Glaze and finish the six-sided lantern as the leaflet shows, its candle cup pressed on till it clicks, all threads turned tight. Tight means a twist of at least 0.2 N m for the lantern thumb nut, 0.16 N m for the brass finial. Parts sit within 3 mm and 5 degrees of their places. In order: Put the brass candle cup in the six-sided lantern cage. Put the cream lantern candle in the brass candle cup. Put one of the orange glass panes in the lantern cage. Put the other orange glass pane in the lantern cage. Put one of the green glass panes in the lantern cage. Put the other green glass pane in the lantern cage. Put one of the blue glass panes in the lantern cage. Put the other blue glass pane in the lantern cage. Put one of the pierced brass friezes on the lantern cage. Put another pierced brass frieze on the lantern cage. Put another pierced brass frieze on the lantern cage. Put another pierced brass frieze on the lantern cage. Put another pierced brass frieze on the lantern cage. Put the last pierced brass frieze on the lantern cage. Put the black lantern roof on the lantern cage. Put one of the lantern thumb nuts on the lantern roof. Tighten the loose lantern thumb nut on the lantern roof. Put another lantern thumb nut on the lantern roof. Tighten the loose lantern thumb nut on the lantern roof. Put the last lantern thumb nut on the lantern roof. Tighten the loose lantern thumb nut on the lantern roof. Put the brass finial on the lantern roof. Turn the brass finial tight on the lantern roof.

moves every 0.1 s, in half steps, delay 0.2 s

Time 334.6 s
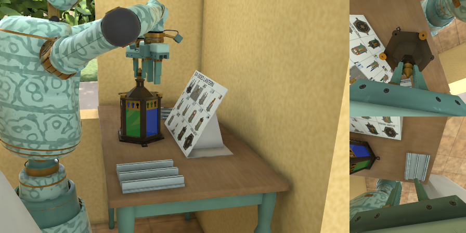C517 R486562549499600499557500418034e470513480 L467573633501600500416501554026e426525693

L497502497500616500500
L497502497500616500500
L497502497500616500500
L496502498500616500500
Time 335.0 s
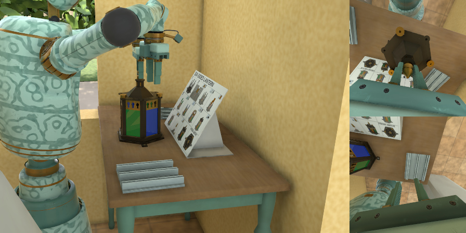C517 R486562549499600499557500418034e470513480 L467573632501600500483500599026e429534692

L496502498500614500500
L498502499501616498500
L498502499501608498500
L498502499501570498500
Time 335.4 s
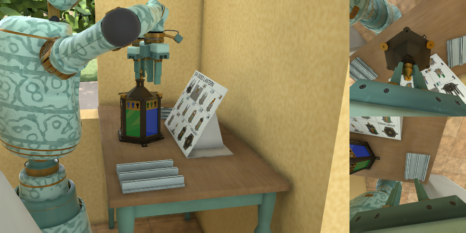C517 R486562549499600499557500418034e470513480 L467573632501600500561499579026e430542691

L498502499500528500500
hold
hold
L499498502500454500510e491460516
